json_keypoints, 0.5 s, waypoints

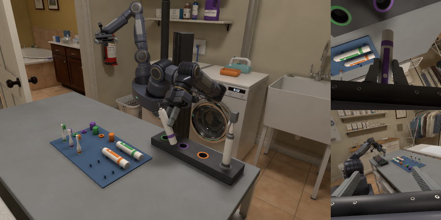R 315 -117 334, -5 100 -7, 100 5 -8, 110. L 229 714 142, 53 42 -73, -24 91 35, 26. Base. Camera 508 1372 502, -35 -85 -40, -93 36 3
{"right": {"points": [321.7, -236.0, 342.8, 250.6, -119.6, 339.7, 380.0, -113.5, 328.9]}, "left": {"points": [164.9, 663.8, 230.2, 223.7, 734.9, 150.1, 234.5, 693.5, 134.3]}, "base": [0.0, 0.0, 0.000]}

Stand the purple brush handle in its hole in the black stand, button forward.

{"right": {"points": [321.1, -236.3, 342.5, 250.1, -119.8, 339.5, 379.5, -113.7, 328.8]}, "left": {"points": [65.8, 675.3, 209.8, 145.4, 724.0, 133.6, 153.9, 705.9, 133.6]}}
